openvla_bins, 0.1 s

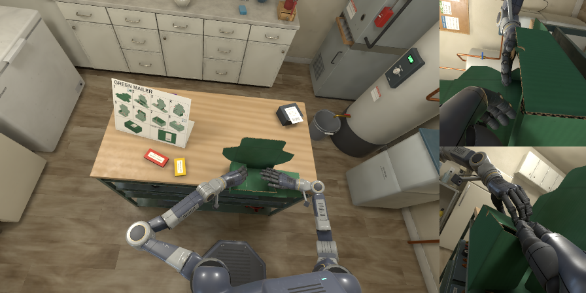R 268 214 1134, -71 29 64, -67 -58 -47, 28, tips 49 105 74, 27 143 97, 4 154 102, -17 145 97, -40 123 85. L 86 141 1084, 17 -31 94, -98 6 19, 57, tips 15 -12 125, 21 -84 125, 4 -82 125, -13 -84 122, -28 -86 109. Base. Camera 1972, 9 -45 -89

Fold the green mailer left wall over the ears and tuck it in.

128 128 128 128 128 128 77 128 128 128 128 128 128 128 128 128 128 128 128 128 128 128 129 129 130 129 116 134 105 128 128 128 128 128 128 128 128 128 128 131 128 128 130 128 128 128 128
